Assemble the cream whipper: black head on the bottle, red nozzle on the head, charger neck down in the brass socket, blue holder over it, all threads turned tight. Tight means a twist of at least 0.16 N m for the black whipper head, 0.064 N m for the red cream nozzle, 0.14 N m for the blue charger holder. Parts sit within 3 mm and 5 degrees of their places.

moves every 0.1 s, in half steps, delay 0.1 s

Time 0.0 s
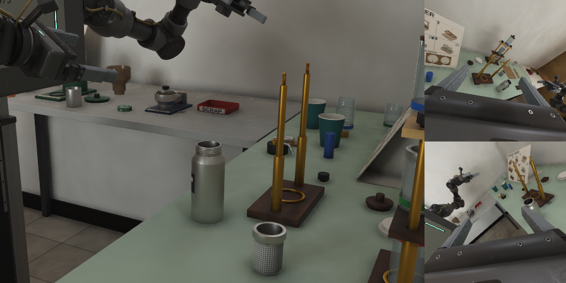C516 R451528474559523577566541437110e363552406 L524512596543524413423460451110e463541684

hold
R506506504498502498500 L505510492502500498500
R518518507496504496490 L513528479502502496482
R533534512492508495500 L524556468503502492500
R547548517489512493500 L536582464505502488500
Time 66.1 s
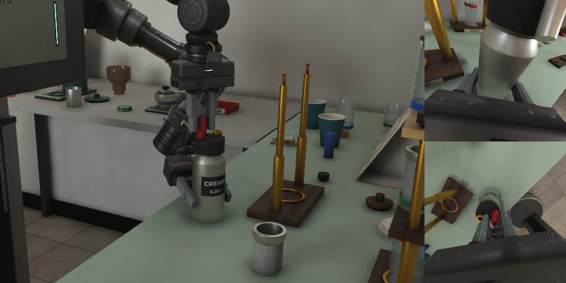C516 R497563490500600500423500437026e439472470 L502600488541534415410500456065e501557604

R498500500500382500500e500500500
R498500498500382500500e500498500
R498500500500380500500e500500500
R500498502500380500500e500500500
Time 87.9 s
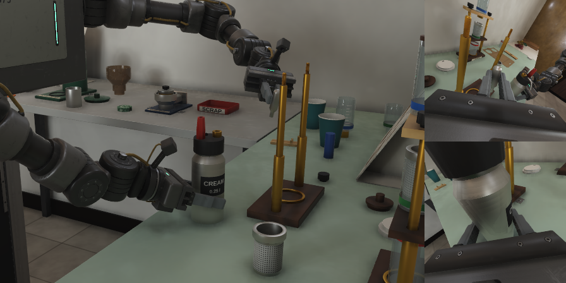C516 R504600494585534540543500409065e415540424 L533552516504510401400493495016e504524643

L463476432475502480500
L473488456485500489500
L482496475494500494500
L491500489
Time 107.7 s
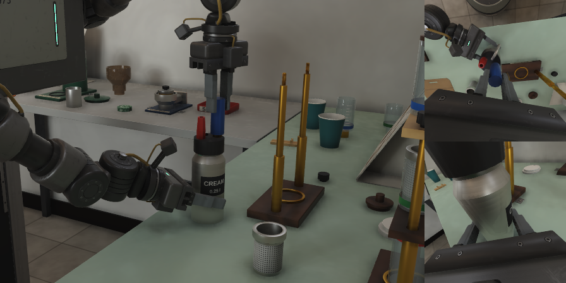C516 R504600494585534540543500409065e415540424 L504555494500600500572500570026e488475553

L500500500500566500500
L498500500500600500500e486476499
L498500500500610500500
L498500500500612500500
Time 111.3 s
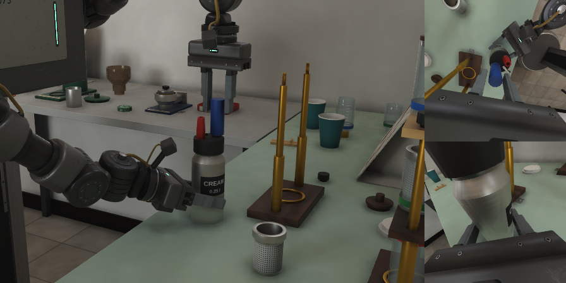C516 R504600494585534540543500409065e415540424 L504555494500600500403500525035e486471553

L500500500500382500500e508516499
L500500500500380500500e502504500
L498500500502382500500e496496500
L498498500500380500500e498496498
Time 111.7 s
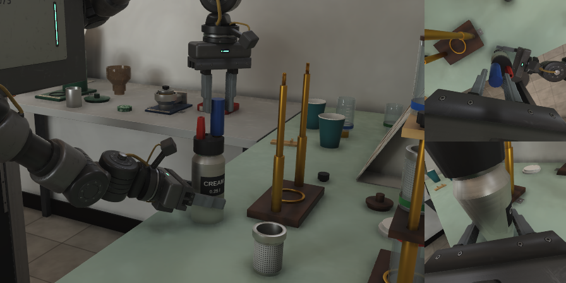C516 R504600494585534540543500409065e415540424 L504555494500600500418500443035e487473553

L500500500500382500500e502502500
L502500502500380500500e502502500
L500500502500380500500e500500500
L498500500500382500500e498498500
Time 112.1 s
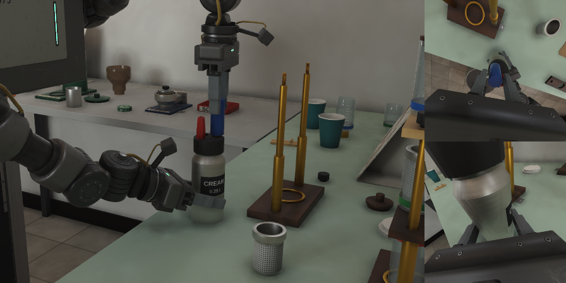C516 R504600494585534540543500409065e415540424 L504555494500600500490500401035e487473553

L500498500500380502500e498498498
L500500500500380502500e500500498
L500500500500380500500e500500500
L500500500500380500500e500500500
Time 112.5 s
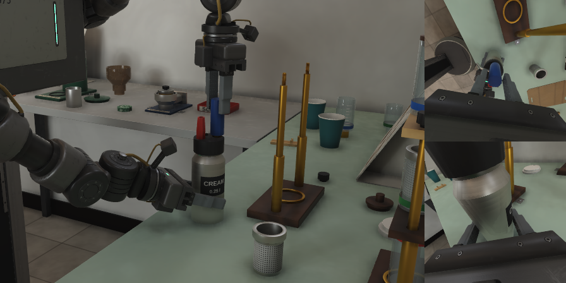C516 R504600494585534540543500409065e415540424 L504555494500600500569500428035e487473553

L500498500500382500500e500500498
L500500500500382500500e500502498
L500500502500382500500e500500498
L500500502500382502500e498496498
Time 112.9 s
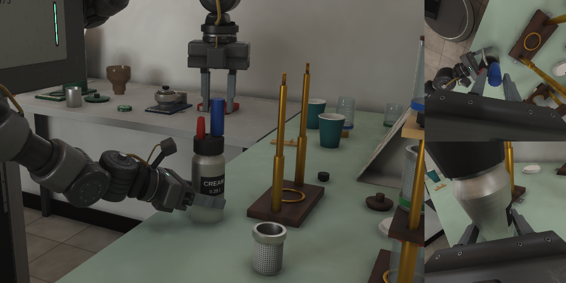C516 R504600494585534540543500409065e415540424 L504555494500600500600500505035e487473553

L500498500500382502500e500500500
L498500500500406500465e498498496
L500500500500452500500
L500500502
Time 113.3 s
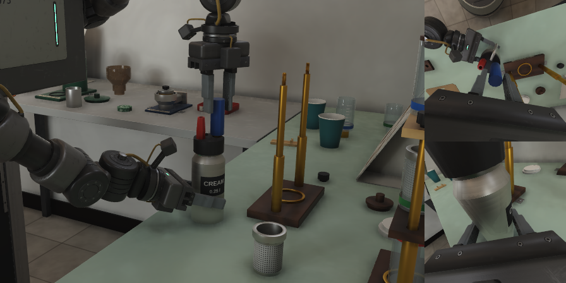C516 R504600494585534540543500409065e415540424 L504555494500600500577500563032e486473553

hold
hold
hold
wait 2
L500502500500548500500
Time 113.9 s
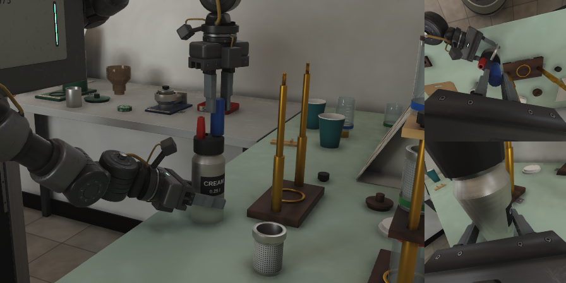C516 R504600494585534540542500409065e415540424 L504555494500600500577500563026e487473554

L500502500500596500500
L498502500500618500500e482474497
L500502500500618500500
L500502500500618500500
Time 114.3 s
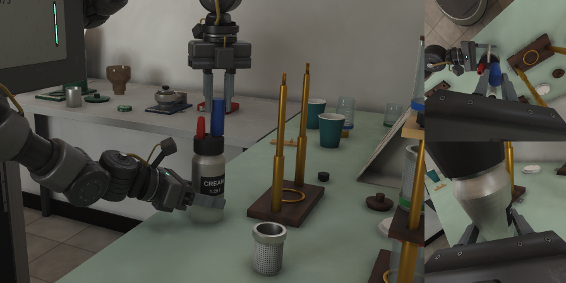C516 R504600494585534540542500409065e415540424 L504555494500600500600500503026e484468553

L500502500500618500500e494492498
L500502500500620500500e500500502
L500502502500618500500e502502502
L500502502500618500500e500500502
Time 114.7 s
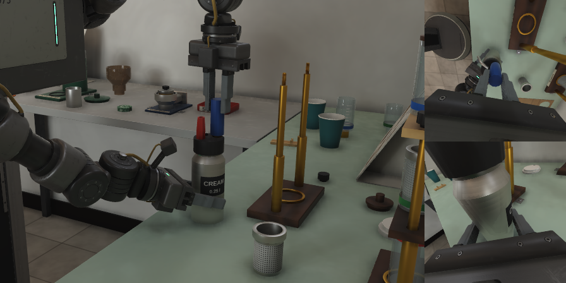C516 R504600494585534540542500409065e415540424 L504555494500600500568500426026e483467553

L502502500500618500500e500500502
L502502500500618500500e502502500
L502502500500620500500e502502504
L502502500498620500500e502502502
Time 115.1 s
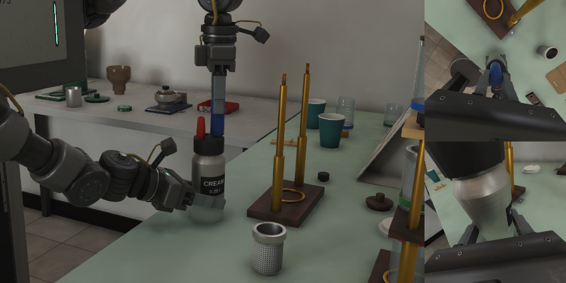C516 R504600494585534540542500409065e415540424 L504555494500600500489500401026e482467553

L502502500498618500500e502502502
L500502500500618500500e502500502
L500502500500618500500e502500500
L500502500498620500500e504502502
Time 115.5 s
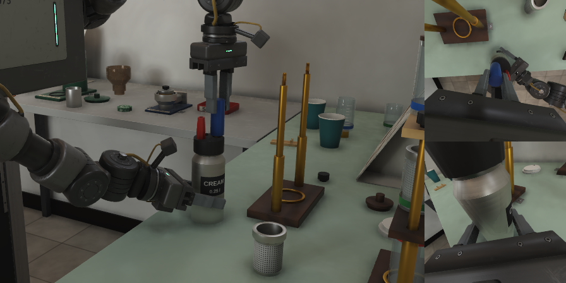C516 R504600494585534540542500409065e415540424 L504555494500600500418500443026e482467553

L500502500498618500500e502502502
L500502500500620500500e500502500
L500502498500618500500e500502500
L500502500500620500500e502502500
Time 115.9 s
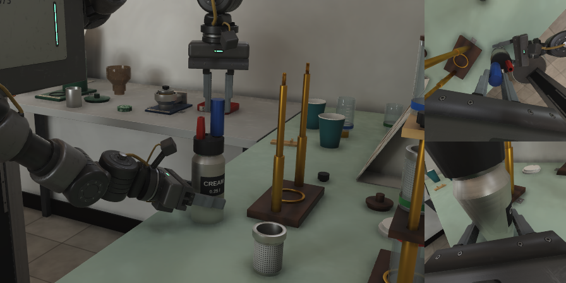C516 R504600494585534540542500409065e415540424 L504555494500600500403500526026e482467553

L500502500500618500500e502502500
L500502500500618502500e500500500
L500502500500612502510
L500502500500572500509
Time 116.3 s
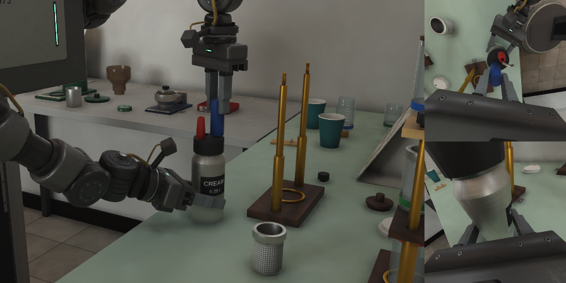C516 R504600494585534540542500409065e415540424 L504555494500600500456500590026e482466553

L500502500500528500500
hold
L500498500500492500500
L500498500500452500500
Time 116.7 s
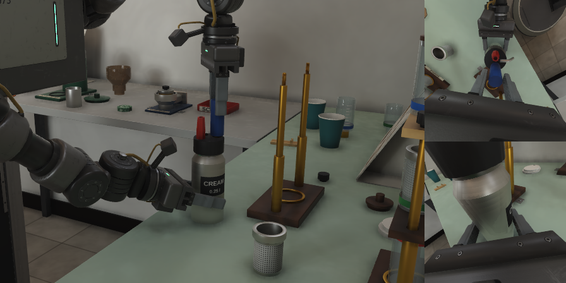C516 R504600494585534540543500409065e415540424 L504556494500600500476500597035e481465553

L500500500500408500500
L500500500500384500500
L500500500500380500500
L500500500500382500500
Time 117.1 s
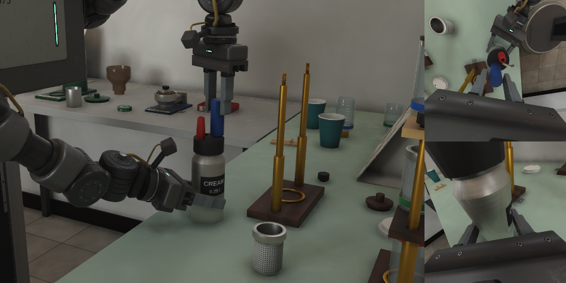C516 R504600494585534540543500409065e415540424 L504555494500600500422500563035e485470553

L500500500500380500500
L500500502500380500500e512518501
L500500502500382500500e504506500
L500500500500382500500e498498498
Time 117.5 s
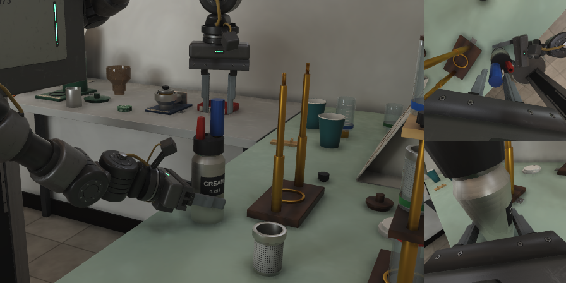C516 R504600494585534540543500410065e415540424 L504556494500600500404500472035e487474554

L498500500500380500500e500500500
L498500500500382500500e502502500
L500500500500382500500e500500498
L500500500500382502500e498498498
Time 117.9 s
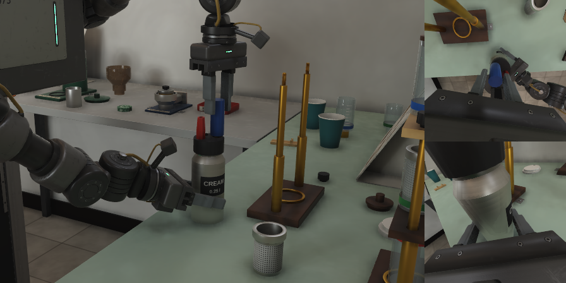C516 R504600494585534540543500410065e415540424 L504556494500600500449500414035e487474553

L500498500500382502500e498500498
L500498500500380500500e500500500
L500500500502380500500e498500498
L500500502502382500500e498498500
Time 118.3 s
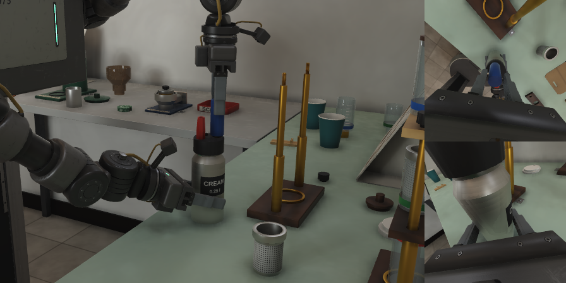C516 R504600494585534540543500409065e415540424 L504555494500600500532500405035e487473553

L500500500500380500500e500500500
L500500500500382500500e502502502
L500500502500380500500e502502500
L500500502500380500500e500498500
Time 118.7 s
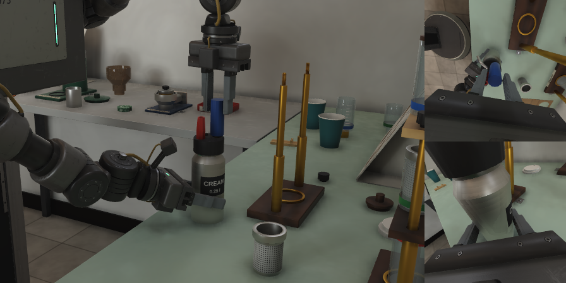C516 R504600494585534540543500409065e415540424 L504555494500600500593500463035e487474553

L500500500500382500500e500500500
L500500500500380502500e500502498
L500500500500388502465e498498500
L500500500500428500500
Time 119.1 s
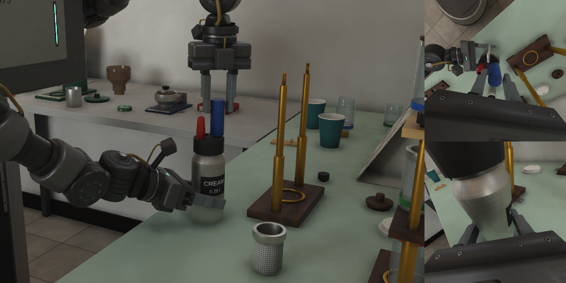C516 R504600494585534540543500409065e415540424 L504556494499600500589501546035e487474553

hold
L500500500500496500500
L500500500500508500500
L500500500500548500500
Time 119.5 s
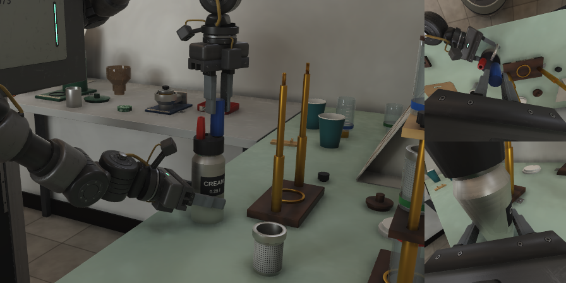C516 R504600494585534540543500410065e415540424 L504556494500600500577500563025e487474553

L500500500500592500500
L500500500500616500500e484472501
L500500500500620500500
L500500500500620500500
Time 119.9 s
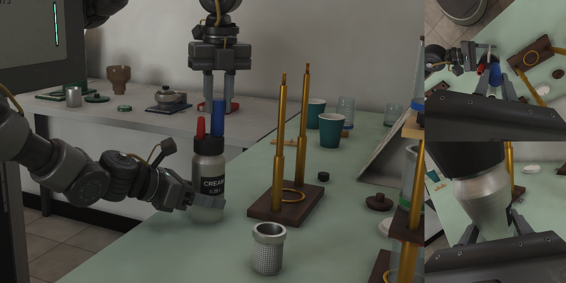C516 R504600494585534540542500409065e415540424 L504556494499600500600501504025e484469553

L500500500500618500500e490488501
L500500500498618500500e498496502
L500500502498618500500e502500504
L500500502498618500500e502500502
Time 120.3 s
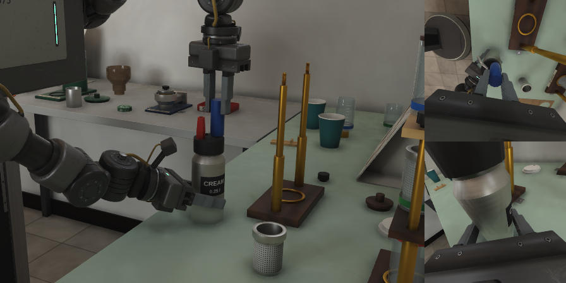C516 R504600494585534540542500409065e415540424 L504556494500600500569500427025e483467553

L500500500500620500500e502502502
L500500500500620500500e500500500
L500500500500620500500e500498500
L500500500498620500500e500498502
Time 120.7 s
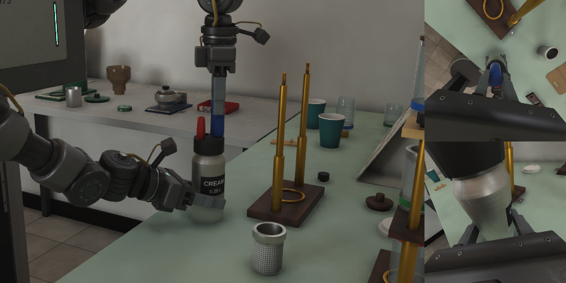C516 R504600494585534540542500409065e415540424 L504556494500600500489500401025e483467553

L500500500498618500500e502500502
L500500500500618500500e500500502
L500500500500620500500e500500500
L500500500500620500500e502500502
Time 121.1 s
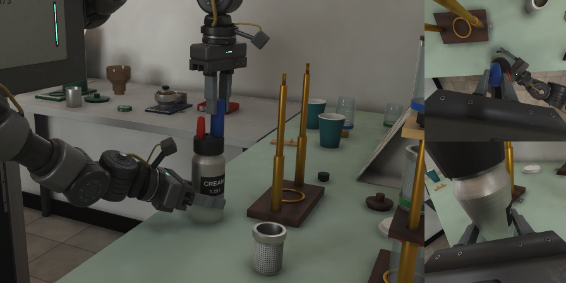C516 R504600494585534540542500409065e415540424 L504556494500600500412500453025e482467553

L500500500500618500500e502500502
L500500500500618502500e500500500
L500500500500620502500e498500500
L500500500500618500500e500502500
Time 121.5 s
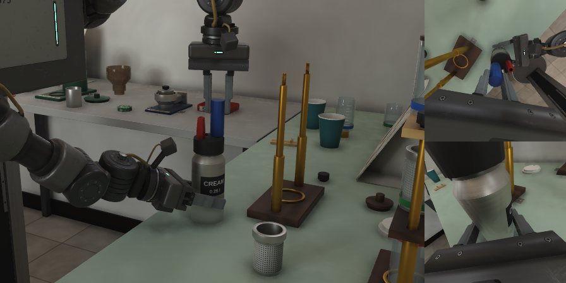C516 R504600494585534540542500409065e415540424 L504556494500600500403500526025e483467553

L500500500500618500500e502504500
L500500500500620500500
L500500500500612500510
L498500500500572500509
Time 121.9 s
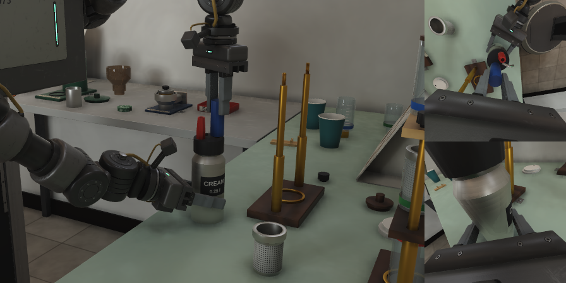C516 R504600494585534540542500409065e415540424 L504556494500600500464500593025e481466553

hold
hold
hold
L500498500500500500500
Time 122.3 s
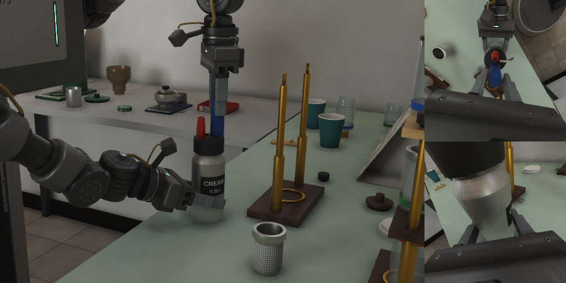C516 R504600494585534540543500409065e415540424 L504556494500600500476500597034e481465553

hold
hold
hold
L502500500500452500500
L502500500500404500500
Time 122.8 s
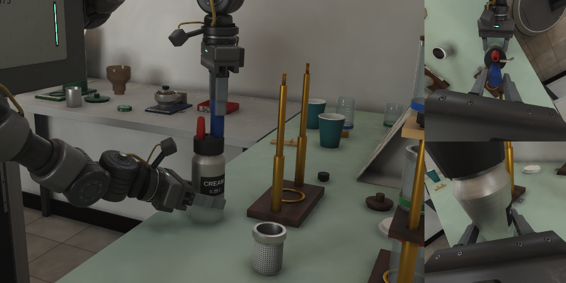C516 R504600494585534540543500409065e415540424 L504556494500600500473500596034e481465553

L500502502500382500500
L500502502500382500500
L500500500500382500500
L500500500500382500500
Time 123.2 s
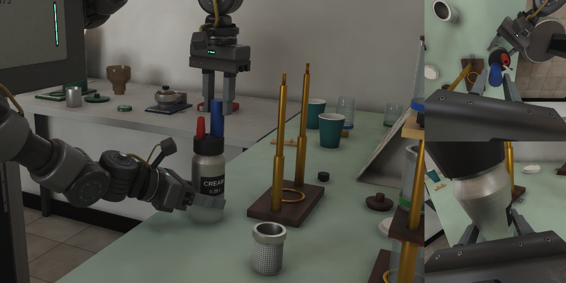C516 R504600494585534540543500409065e415540424 L504556494500600500411500545034e485471553

L500500500500380500500
L500500500500380500500e508514499
L500500500500380500500e500502498
L498500500502382502500e496498498
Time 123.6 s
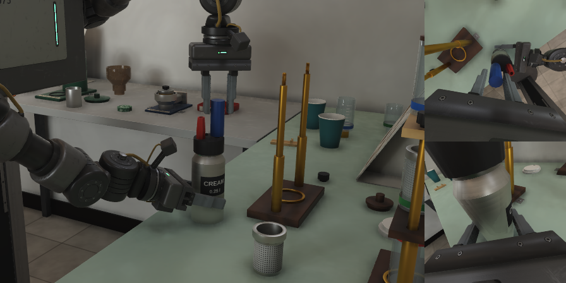C516 R504600494585534540543500409065e415540424 L505556494500600499408500461034e487474554

L498500500500382502500e498498498
L500498500500382500500e500500500
L500500502500382500500e502502498
L500500502500382500500e500498498
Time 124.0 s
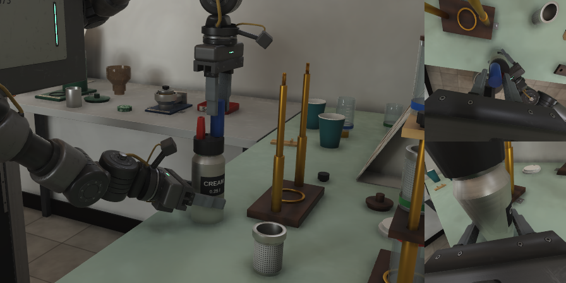C516 R504600494585534540543500409065e415540424 L504556494500600500469499405034e487474553

L500500500500380500500e498496498
L500500500500382500500e498498496
L500500500500380500500e500502498
L500500500500380500500e500500498
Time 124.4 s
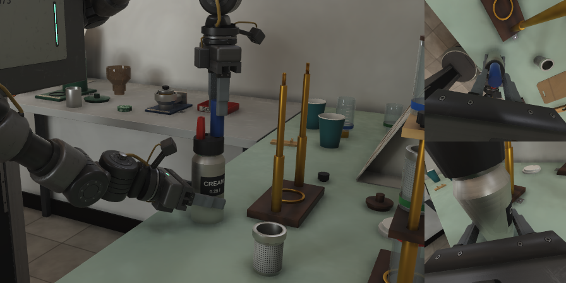C516 R504600494585534540543500409065e415540424 L504556494500600500551500414034e487474553

L500500502500380502500e502502500
L500500502500380502500e500500500
L500500500500382500500e500502498
L500498500502382500500e498500498
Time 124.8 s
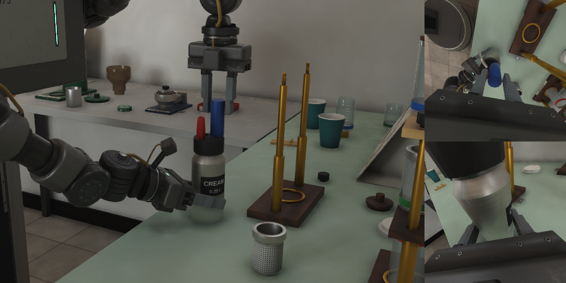C516 R504600494585534540542500409065e415540424 L504556494500600500600500494034e487474553

L498500500500380500500e500500498
L498500500500390500466e502502500
L500500502500428500500
hold
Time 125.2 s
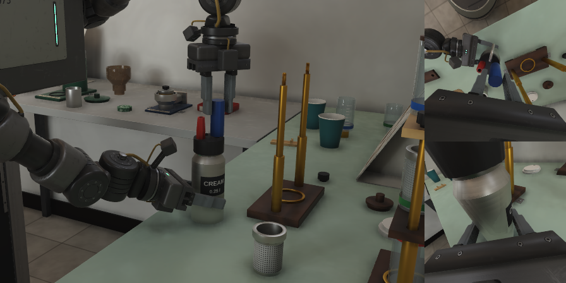C516 R504600494585534540543500409065e415540424 L504556494500600500581500559026e487474553

hold
L500500500500508500500
L500500500500548500500
L500500500500592500500e486478499
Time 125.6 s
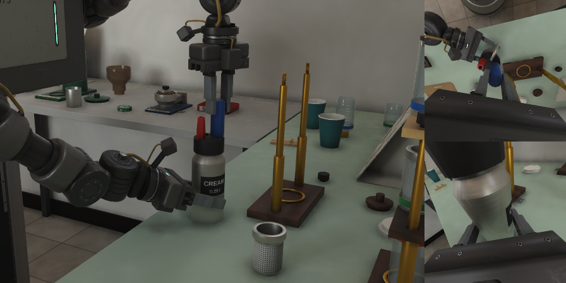C516 R504600494585534540542500409065e415540424 L504556494500600500581500559026e487474553

L500500500500614500500
L500500500500618500500
L500500500500618500500
L500500500500618500500
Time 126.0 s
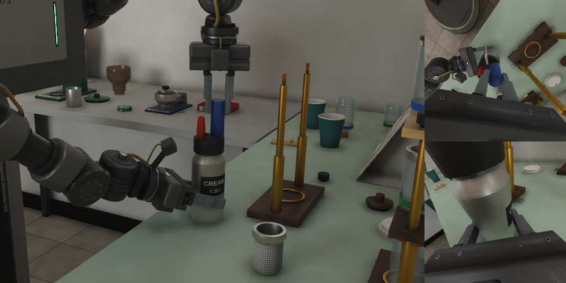C516 R504600494585534540542500409065e415540424 L504556494500600500596500472026e484469553

L500500500500620500500e492490499
L500500500500620500500e500500500
L500500502500620500500e502502500
L500500502500618500500e500500500
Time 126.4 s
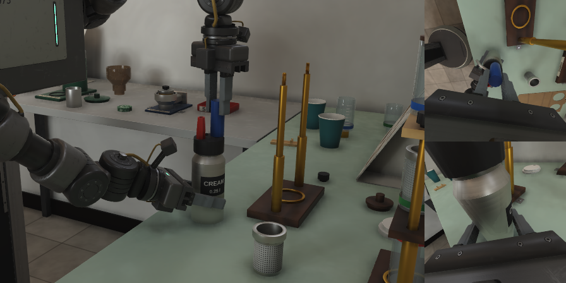C516 R504600494585534540542500409065e415540424 L504556494500600500551500414026e483468553

L500500500500620500500e498498500
L502500500500618500500e498498498
L502500500500620500500e500500500
L500500500500618500500e500502502
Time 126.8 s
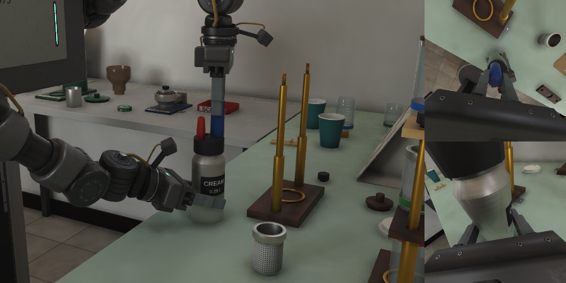C516 R504600494585534540542500409065e415540424 L504556494499600500469500405026e483467553

L500500500500620500500e500502502
L500500500498618500500e500498502
L502500500498618500500e500498502
L500500500500620500500e500500502
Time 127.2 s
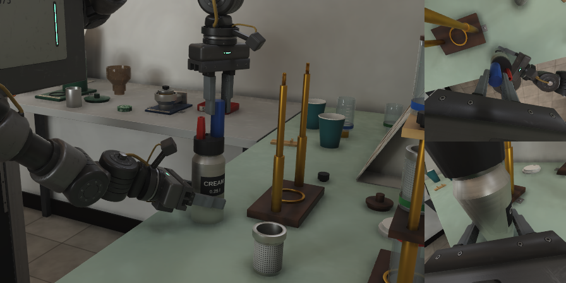C516 R504600494585534540542500409065e415540424 L504556494499600500404499472026e483467553

L500500500500620500500e500500500
L500500500498620500500e502500502
L500500500498620500500e502500502
L500500500498620500500e500500500
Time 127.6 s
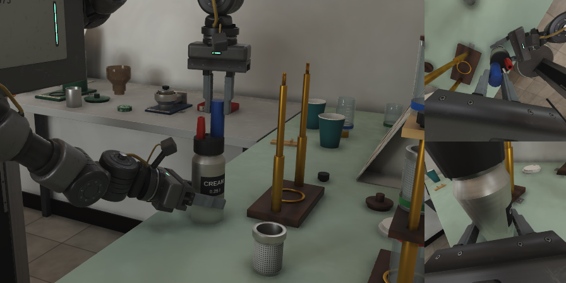C516 R504600494585534540542500409065e415540424 L504556494500600500411500545026e483467553

L500500500500618500500e498498500
L500500500500612500510
L500500500500574500509
hold
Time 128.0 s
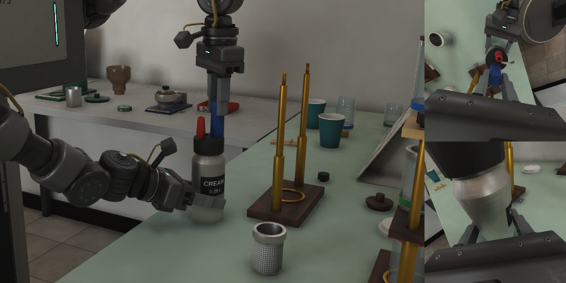C516 R504600494585534540542500409065e415540424 L504556494500600500471500596026e481466552

hold
L500500500500492500500
L500500500500452500500
L500500500500408500500
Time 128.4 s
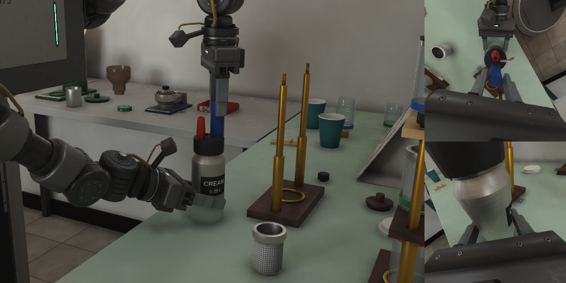C516 R504600494585534540543500409065e415540424 L504556494500600500471500596035e482467552

L500500500500384500500
L500500500500382500500
L500500500500382500500
L500500500500382500500
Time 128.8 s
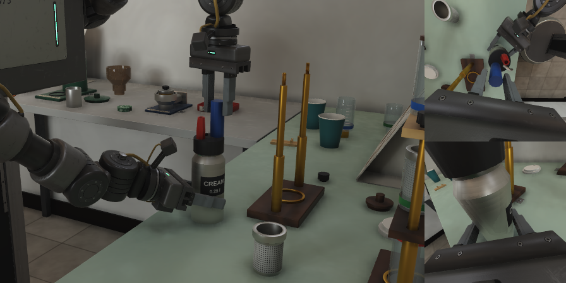C516 R504600494585534540543500409065e415540424 L504556494500600500410500544035e486472553

L500500502500382500500e510516501
L500500502500382500500e504504502
L500500502500382500500e502502500
L500500500500382500500e500500498
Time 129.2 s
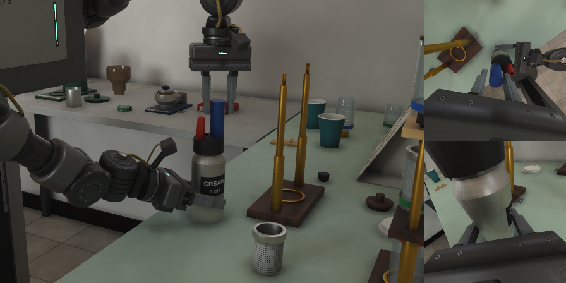C516 R504600494585534540543500409065e415540424 L504556494500600500408500461035e487474554

L500500500500382500500e498498498
L498500500500380500500e498496498
L498500500500380500500e500502498
L500500500500380500500e500502498
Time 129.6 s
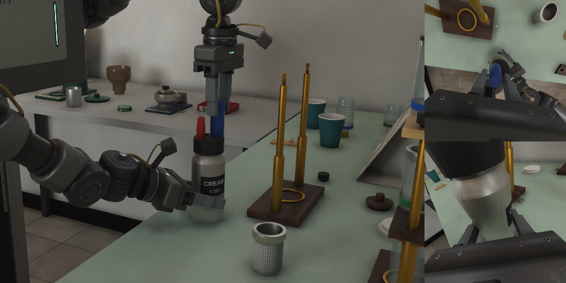C516 R504600494585534540543500409065e415540424 L504556494500600500469500405035e487474554

L500500500500380502500e500500498
L500500500500380502500e500498498
L500500500500382500500e500500498
L500500502502382500500e500502500
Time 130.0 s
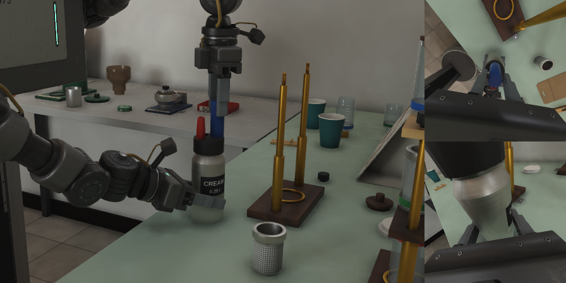C516 R504600494585534540543500409065e415540424 L504556494500600500561500421035e487474553

L500500502500382500500e500500500
L500500500500380500500e500500500
L500500500500382500500e498498500
L500498500500380502500e500500498
